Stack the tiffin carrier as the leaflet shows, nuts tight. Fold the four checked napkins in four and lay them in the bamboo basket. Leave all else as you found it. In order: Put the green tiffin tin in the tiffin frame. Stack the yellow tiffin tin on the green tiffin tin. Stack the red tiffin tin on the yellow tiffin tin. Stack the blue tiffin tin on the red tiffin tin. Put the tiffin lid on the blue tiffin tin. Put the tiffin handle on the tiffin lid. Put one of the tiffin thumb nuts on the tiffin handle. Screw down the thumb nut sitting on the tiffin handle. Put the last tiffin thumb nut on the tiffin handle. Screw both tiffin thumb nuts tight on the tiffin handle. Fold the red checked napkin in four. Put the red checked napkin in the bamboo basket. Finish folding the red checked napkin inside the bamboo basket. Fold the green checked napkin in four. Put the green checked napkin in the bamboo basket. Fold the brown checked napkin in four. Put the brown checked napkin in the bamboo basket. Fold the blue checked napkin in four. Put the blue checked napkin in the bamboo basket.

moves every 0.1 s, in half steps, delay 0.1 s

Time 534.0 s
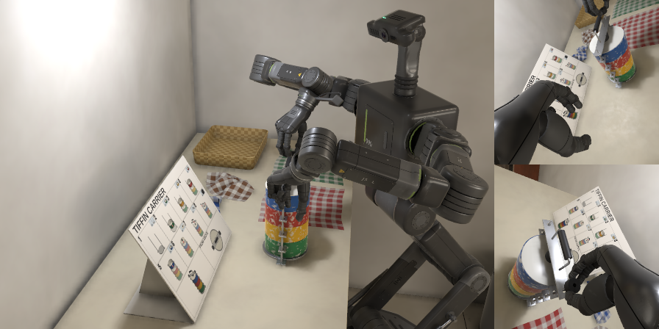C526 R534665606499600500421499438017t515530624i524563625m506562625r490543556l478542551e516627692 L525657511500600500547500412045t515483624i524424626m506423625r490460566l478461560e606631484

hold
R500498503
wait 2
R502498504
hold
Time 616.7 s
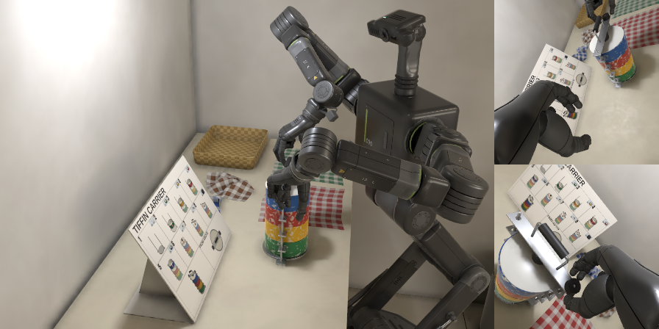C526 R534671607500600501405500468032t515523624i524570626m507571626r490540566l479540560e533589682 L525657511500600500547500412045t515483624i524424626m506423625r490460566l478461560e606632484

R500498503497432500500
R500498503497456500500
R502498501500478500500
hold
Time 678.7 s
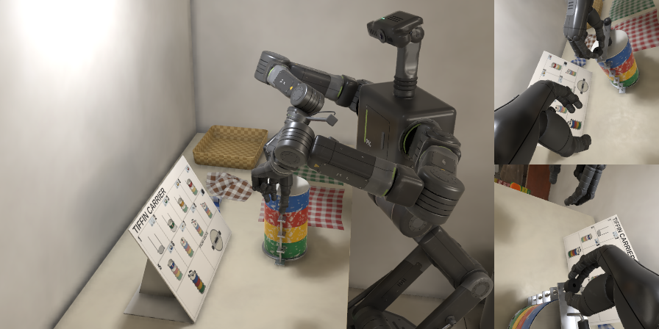C526 R524666567500600500427500431018t515529624i524562625m506563625r490543556l478542550e520617661 L517657518500600500540500408045t515483624i524423626m506423625r490460566l478461560e595632485

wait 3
R502498504
hold
R501500506
R502502504
R502504504
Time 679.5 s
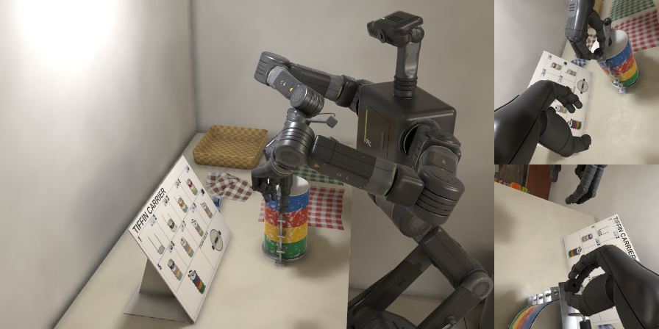C526 R524667567500600500427500431018t515529624i524562625m506563625r490543556l478542550e520617662 L517657518500600500540500408045t515483624i524423626m506423625r490460566l478461560e595632485

R502504504
R500504503
R500504503
R502504501
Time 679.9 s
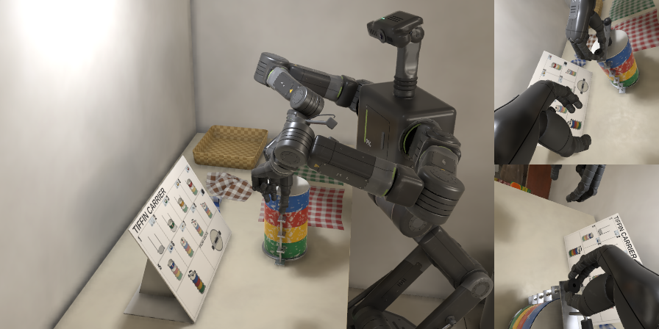C526 R524668568500600500427500431018t515529624i524562625m506562625r490543556l478542550e520618662 L517657518500600500540500408045t515483624i524423626m506423625r490460566l478461560e595632485

R503506503t501511497i498494498
R502508501t501513497i498493498
R500510503t502514496m500495498
Rt502515496
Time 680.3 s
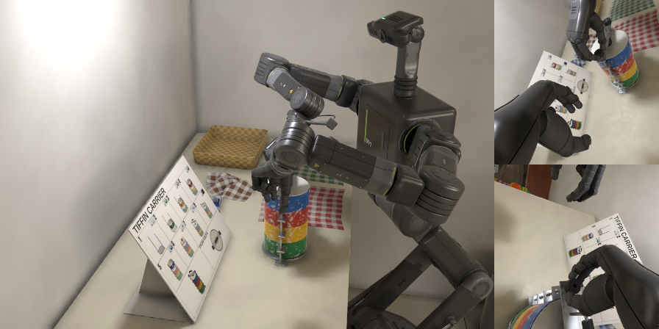C526 R524669567500600500427499431018t515529624i523561625m506562625r490543556l478542550e520618661 L517657518500600500540500408045t515483624i524423626m506423625r490460566l478461560e595632485

R502510504
hold
hold
R502508504
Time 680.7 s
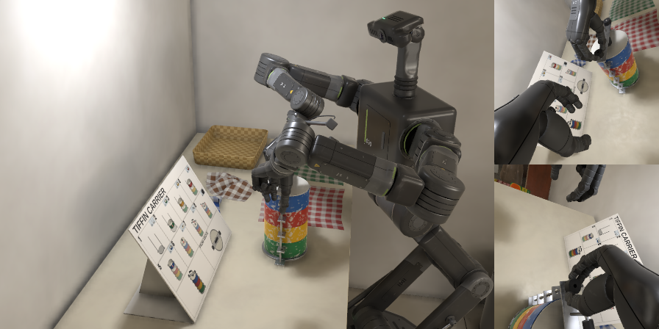C526 R524669567499600499427499431018t515529624i523561625m506562624r490543556l478542550e520618662 L517657518500600500540500408045t515483624i524423626m506423625r490460566l478461560e595632485

R502504504
R502500504
R500496503
R500494503
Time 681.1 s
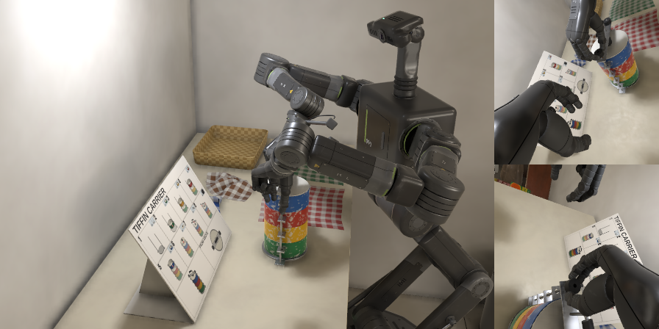C526 R524668567500600500427500431018t515529624i523562625m506562625r490543556l478542550e520618662 L517657518500600500540500408045t515483624i524423626m506423625r490460566l478461560e595632485

R502492504
Rt501510497i499495498m500496499
hold
hold
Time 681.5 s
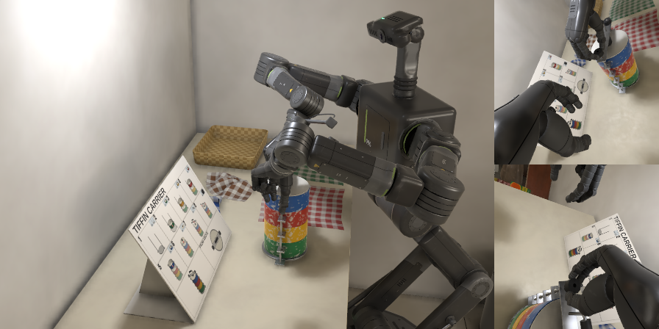C526 R524668568500600500427500431018t515529624i523562625m506563625r490543556l478542550e520618662 L517657518500600500540500408045t515483624i524423626m506423625r490460566l478461560e595632485

R502498501
R503498500
hold
hold
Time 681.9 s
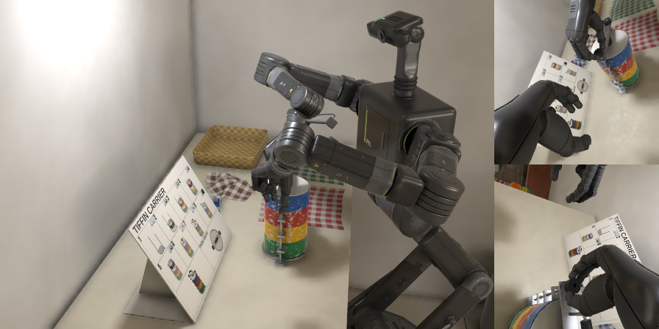C526 R524668567500600500427500431018t515529624i523562625m506563625r490543556l478542550e520618661 L517657518500600500540500408045t515483624i524423626m506423625r490460566l478461560e595632485

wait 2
R503500503
R502502501
R502504501
hold
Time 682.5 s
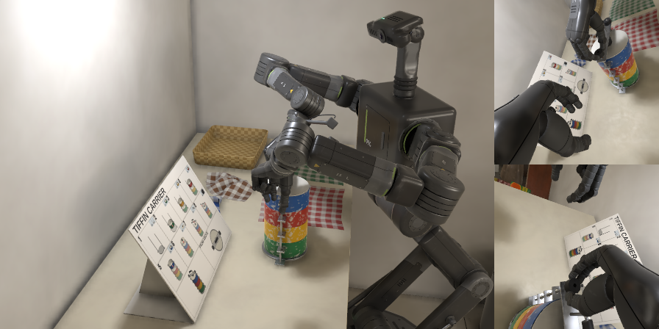C526 R524668567500600500427500431018t515529624i523562625m506563625r490543556l478542550e520618661 L517657518500600500540500408045t515483624i524424626m506423625r490460566l478461560e595632485

R502502504
R502502504
hold
Rt501511498i500494499m500495498
